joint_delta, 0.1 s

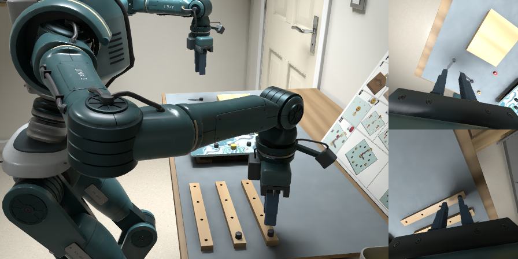R joints 68 73 -76 106 -98 84 -134, 418 -375 57, 1 1 -100, -23 -97 -1, 25. L joints 88 81 -89 117 -91 90 -128, 374 371 121, 0 0 -100, 27 -96 0, 28. Torso joints 378. Base. Camera 218 -958 498, 9 91 -41, 99 -10 0

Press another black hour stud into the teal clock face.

R489512499478497482475500 B500500500
